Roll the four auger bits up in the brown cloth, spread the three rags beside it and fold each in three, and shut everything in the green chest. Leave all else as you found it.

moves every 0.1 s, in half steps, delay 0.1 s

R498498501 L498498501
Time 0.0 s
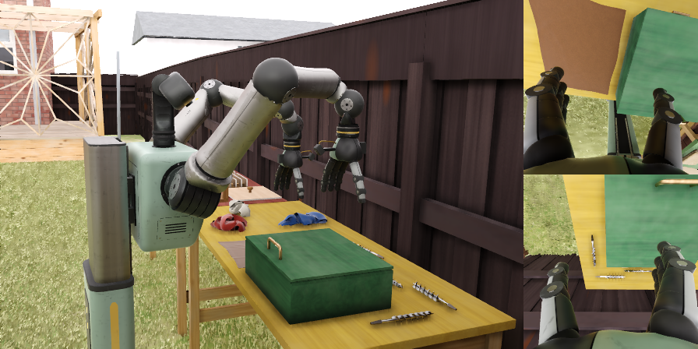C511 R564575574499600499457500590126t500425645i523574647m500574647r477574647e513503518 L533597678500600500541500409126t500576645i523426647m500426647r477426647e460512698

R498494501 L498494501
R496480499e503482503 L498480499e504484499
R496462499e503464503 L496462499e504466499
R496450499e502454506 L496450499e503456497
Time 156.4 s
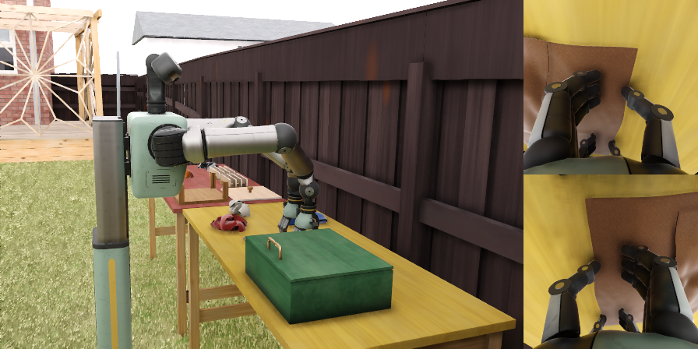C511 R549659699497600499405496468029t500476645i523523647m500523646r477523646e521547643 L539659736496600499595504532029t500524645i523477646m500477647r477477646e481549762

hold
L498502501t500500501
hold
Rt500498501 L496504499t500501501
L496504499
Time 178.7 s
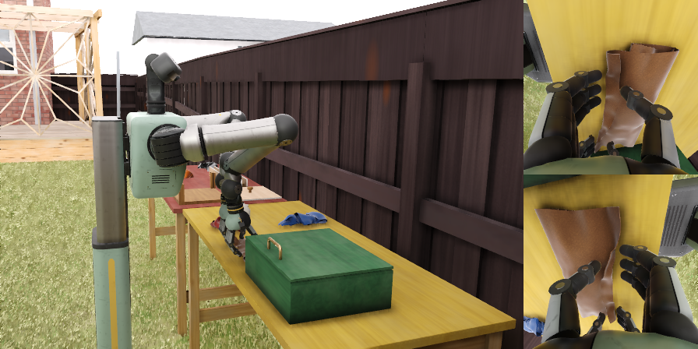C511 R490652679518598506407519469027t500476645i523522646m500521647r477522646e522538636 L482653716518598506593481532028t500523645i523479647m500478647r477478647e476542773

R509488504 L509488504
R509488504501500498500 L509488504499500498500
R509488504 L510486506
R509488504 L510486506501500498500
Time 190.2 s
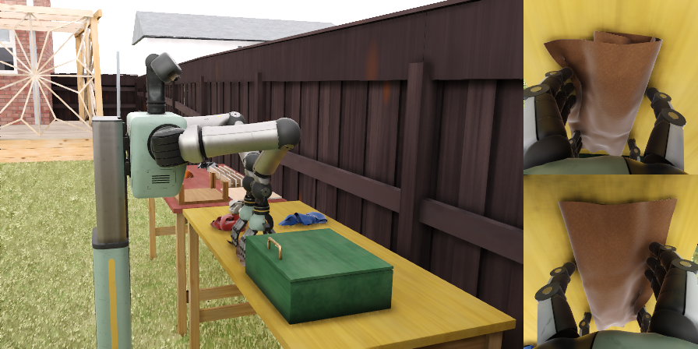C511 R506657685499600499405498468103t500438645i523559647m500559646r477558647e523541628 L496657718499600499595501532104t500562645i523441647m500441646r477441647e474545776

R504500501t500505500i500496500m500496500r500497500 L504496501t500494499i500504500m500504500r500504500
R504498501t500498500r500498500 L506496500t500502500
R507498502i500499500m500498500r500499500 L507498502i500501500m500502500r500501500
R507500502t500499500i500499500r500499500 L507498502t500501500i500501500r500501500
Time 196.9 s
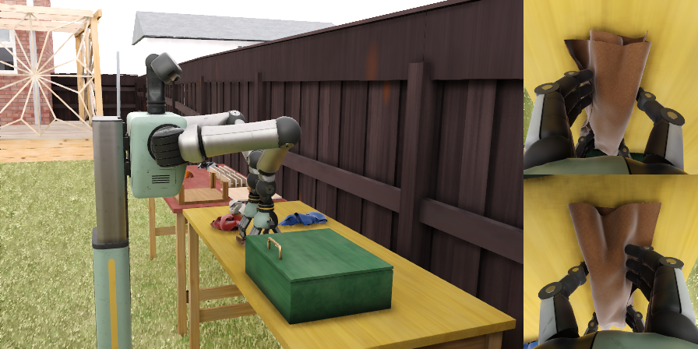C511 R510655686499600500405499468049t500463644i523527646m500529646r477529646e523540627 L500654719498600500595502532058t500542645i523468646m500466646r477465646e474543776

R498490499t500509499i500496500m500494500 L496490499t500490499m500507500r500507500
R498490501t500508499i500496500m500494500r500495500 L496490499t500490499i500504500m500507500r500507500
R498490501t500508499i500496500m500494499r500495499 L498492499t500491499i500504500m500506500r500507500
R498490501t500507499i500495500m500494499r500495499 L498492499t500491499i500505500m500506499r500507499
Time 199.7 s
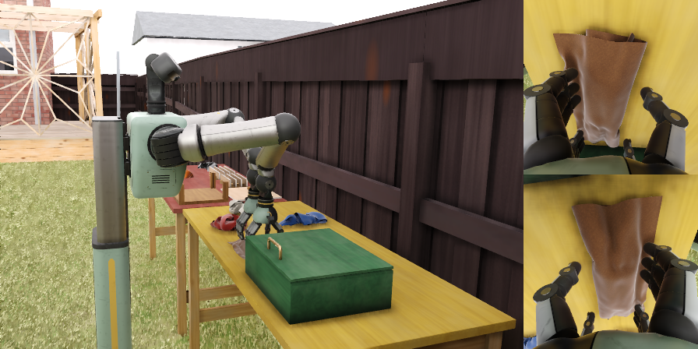C511 R509650686499600499405499468095t500443645i523556647m500556647r477556647e523537626 L500650719498600500595502532096t500557645i523444647m500444647r477444647e473541777

R498496499 L496496499
R498496499
hold
hold
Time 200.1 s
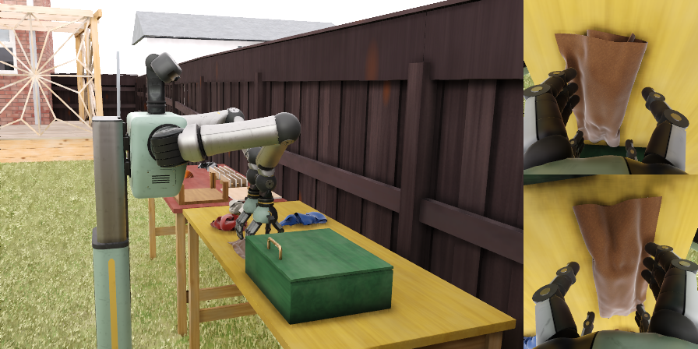C511 R509650686499600499405498468097t500442645i523556647m500556647r477556647e523537626 L500650719498600500595502532097t500558645i523444647m500443647r477443647e473541777

Lt500501500i500499500
R496504501t500496500i500504500m500504500r500504500 L497504497t500504500i500496500m500496500r500496500
R492508500t500493500i500507500m500507500r500507500 L495508495499502498500t500508500i500492500m500493500r500493500
R489512499t500493500i500507500m500507500r500507500 L495512495
R490512501 L495512495
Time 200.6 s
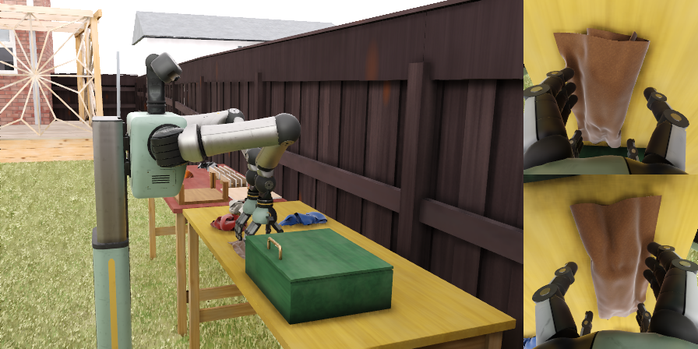C511 R508652686498600499405498468108t500437645i523562647m500562647r477562647e523539626 L499652719499600500595501531109t500564645i523437647m500437647r477437647e473542777

R492512500 L492512494
R492510500 L495512495
R494512500 L495512497
R496514499 L498510499
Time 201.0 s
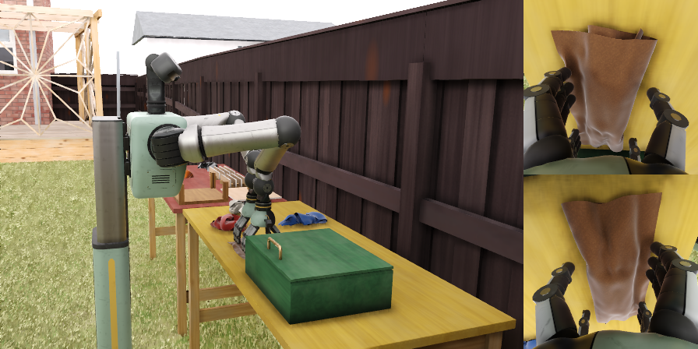C511 R507655686499600499405498468112t500434645i523564647m500564647r477564647e523541627 L498655718499600500595501531112t500566645i523436647m500436647r477436647e474544776

R498514499 L498512501
R498512501 L498512501
R500512500 L498512499
R499512498 L498510499
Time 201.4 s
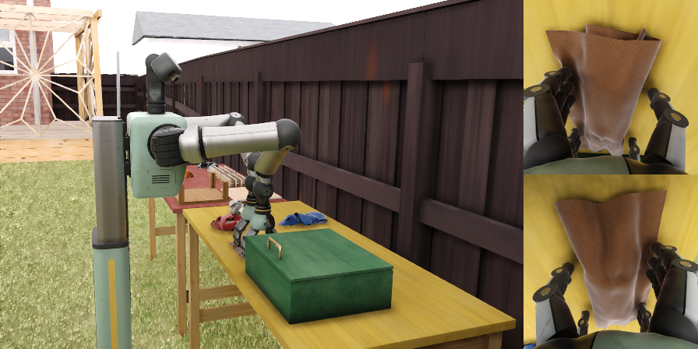C511 R507658686499600499405498468112t500434645i523564647m500564647r477564647e523543628 L498658718499600500595501531112t500566645i523436647m500436647r477436647e474546776

R498508499 L498506501
hold
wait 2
L498500499
R499500498
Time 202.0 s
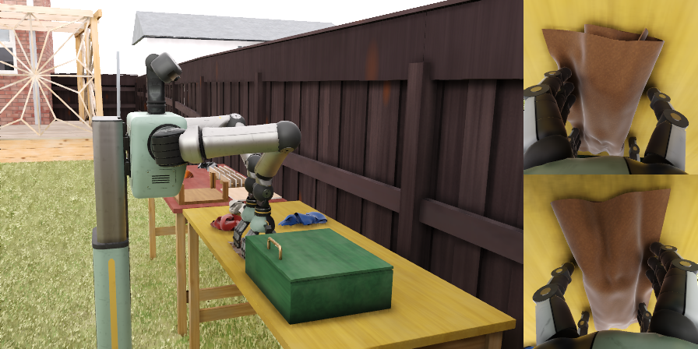C511 R507659686499600499405498468112t500434645i523564647m500564647r477564647e523544628 L498659718499600499595501531112t500566645i523436647m500436647r477436647e474547776

hold
R498502501 L499500498
L499502498
R498502499 L498502501
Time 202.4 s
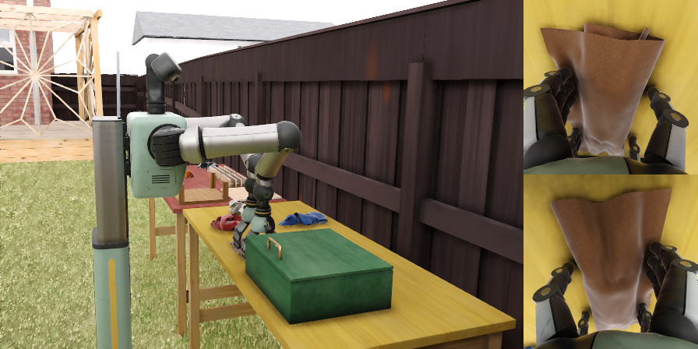C511 R507659686498600499405498468112t500434645i523564647m500564647r477564647e524544628 L498659718499600499595501531112t500566645i523436647m500436647r477436647e475547775

L498502501
hold
R498502501
L498502499
R498500499i500500499m500500499
R498500499501500498500
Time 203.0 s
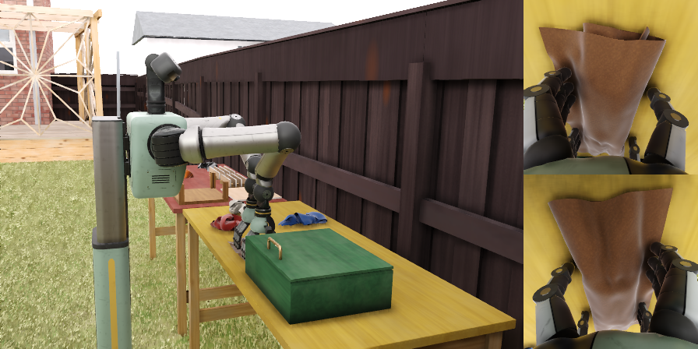C511 R507660686498600499405498468112t500434645i523564647m500564647r477564647e524544628 L498659718499600500595501532113t500566645i523436647m500436647r477436647e475548776

Lr500500499
Lt500499499
Lm500500499
Rt500504500i500495501m500495501r500497500 Lt500495500i500502500m500502500r500503500
Rt500507500i500491501m500491501r500493500 Lt500492501i500506500m500506500r500506501
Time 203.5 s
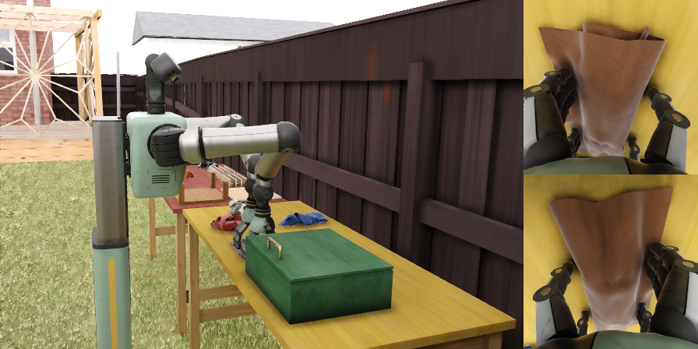C511 R507660686499600500405499468111t500435645i523563646m500564646r477564647e524544628 L498659718499600500595501531112t500566644i523436647m500436646r477437646e475548776

Rt500510500i500488501m500488501r500490500 Lt500489501i500509500m500509500r500510501
Rt500510500i500487500m500487500r500488500 L498500501t500488501i500511500m500512500r500511500
Rt500508500i500488500m500488500r500488500 Li500511500m500512500r500512500
Rt500506500i500488500m500488500r500488500 L498502501500500500500t500492500i500511500m500512500r500512500
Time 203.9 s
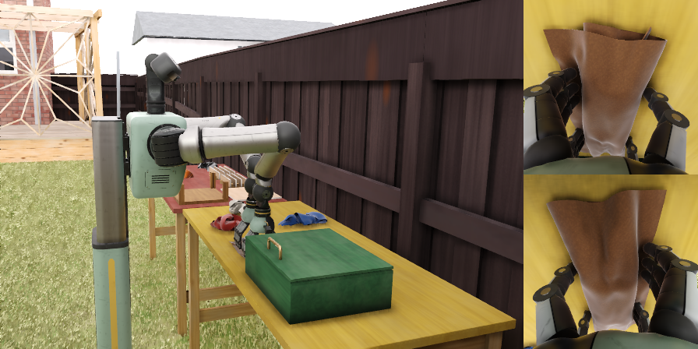C511 R507660686499600500405499468089t500444645i523551646m500551646r477552646e524544628 L498659718499600500595501531092t500558645i523447647m500448646r477448646e474548776

Rt500506500i500488500m500488500r500488500 Lt500493500i500512500m500512500r500512500
R500500500t500507499i500488500m500487500r500487500 Lt500492500i500512500m500512500r500512500
Rt500508499i500488500m500488500r500488500 Lt500491500i500512500m500512500r500512500
Rt500510500i500488500m500488500r500488500 L498500501t500490500i500512500m500512500r500512500
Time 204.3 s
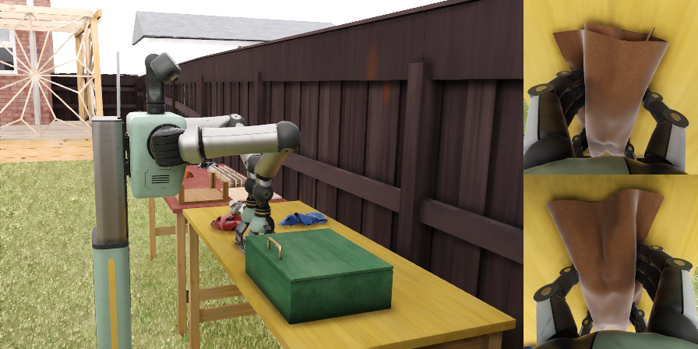C511 R507659686499600500405499468070t500451645i523538646m500539646r477538646e524544628 L498659718499600499595501531074t500551645i523459647m500460646r477459646e474548776

Rt500510500i500488500m500488500r500488500 Lt500490500i500512500m500512500r500512500
Rt500511500i500488500m500488500r500488500 Lt500501500i500512500m500512500r500512500
Rt500501500i500493500m500496500r500493500 Lt500494500i500502500m500503500r500502500
Rt500510500i500497499m500497499r500497499 Lt500484500i500506499m500506499r500506499
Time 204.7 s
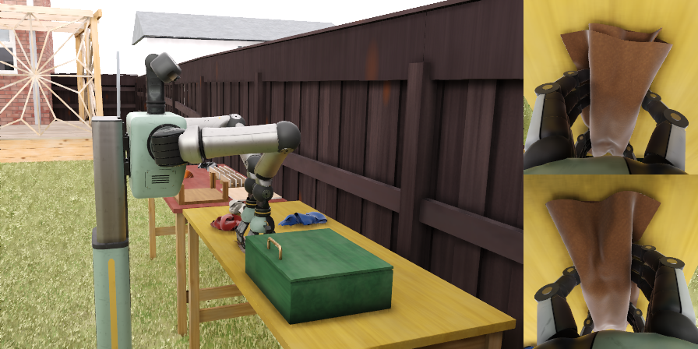C511 R507659686499600500405499468064t500451645i523532647m500533647r477531647e524544628 L498659718499600499595501531071t500554645i523466647m500465647r477465647e474548776

Rt500519498i500493498m500493498r500493498 Lt500473498i500509498m500509498r500509498
Rt500526497i500490497m500490497r500490497 Lt500473498i500511498m500511498r500511498
R498500499t500524497m500489498r500489498
Rt500519497i500489499m500489499r500489499 Lt500480496i500511498m500511498r500512498
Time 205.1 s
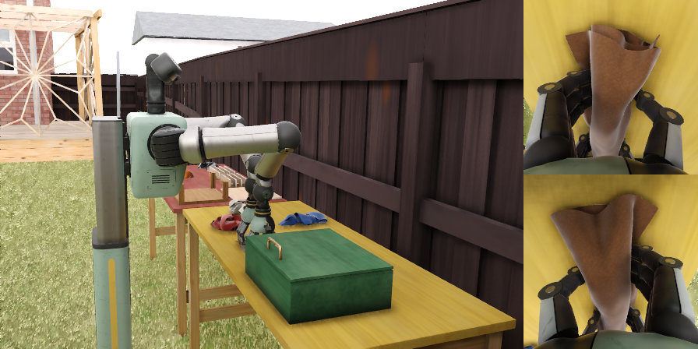C511 R507660686499600500405499468043t500467644i523526645m500527645r477526645e524544628 L498659718499600499595501531049t500537644i523471646m500470646r477470646e474548776

Rt500516497i500489499m500489499r500489499 Lt500482496i500512498m500512498r500512498
R498500501i500489499m500489499r500488499 Lm500512498r500512498
Rt500517496i500489498m500489498r500488498 Lt500482496m500512498r500512498
R500502500i500489498m500489498 L500502500i500512498
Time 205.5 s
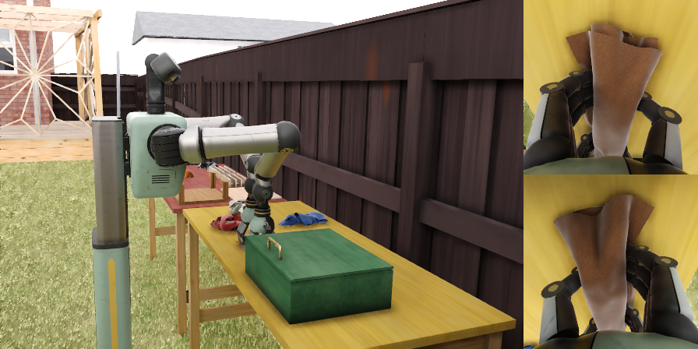C511 R507659686499600500405499468039t500467644i523522646m500524646r477523646e524544628 L498659718499600500595501531047t500536644i523473646m500472646r477472646e474548776

Rt500518496m500489498r500488497 Lm500512498
Rt500516496i500491498m500490498r500489497 Lt500482496m500512498r500512498
Ri500493498m500492498 L498498499t500487497i500509499m500509499r500508499
Rt500509498i500494499m500493499r500492499 Lt500492499i500507500m500507500r500506500
